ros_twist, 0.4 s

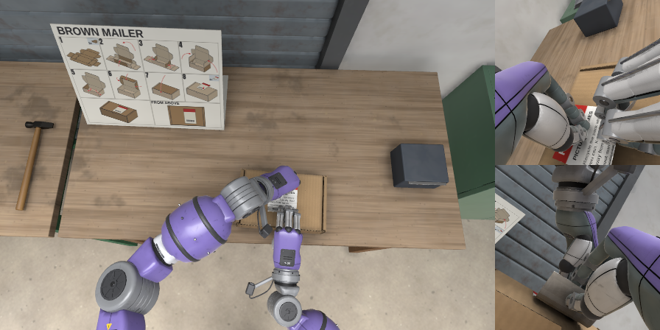R 602 7 952, 86 13 -50, 50 8 87, 0, tips 15 40 123, 20 55 125, 4 55 125, -12 51 121. L 661 14 935, 6 -5 -100, -75 66 -8, 0, tips 14 -44 123, 21 -52 126, 4 -50 125, -12 -51 122. Base. Camera 451 60 1784, 29 7 -95, 24 -97 0

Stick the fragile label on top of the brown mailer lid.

right_twist: {linear: {x: 0.000, y: 0.000, z: 0.000}, angular: {x: 0.00, y: 0.00, z: 0.00}}
right_gripper: {position: 0.015}
right_thumb: {thumb_x: 0.000, thumb_y: -0.024, thumb_z: 0.001}
right_index: {index_x: 0.000, index_y: 0.016, index_z: 0.000}
right_middle: {middle_x: 0.000, middle_y: 0.018, middle_z: 0.000}
right_ring: {ring_x: 0.000, ring_y: 0.026, ring_z: 0.001}
left_twist: {linear: {x: 0.000, y: 0.000, z: 0.000}, angular: {x: 0.00, y: 0.00, z: 0.00}}
left_gripper: {position: 0.000}
left_thumb: {thumb_x: 0.000, thumb_y: 0.000, thumb_z: 0.000}
left_index: {index_x: 0.000, index_y: 0.000, index_z: 0.000}
left_middle: {middle_x: 0.000, middle_y: 0.000, middle_z: 0.000}
left_ring: {ring_x: 0.000, ring_y: 0.000, ring_z: 0.000}
cmd_vel: {linear: {x: 0.000, y: 0.000}, angular: {z: 0.000}}
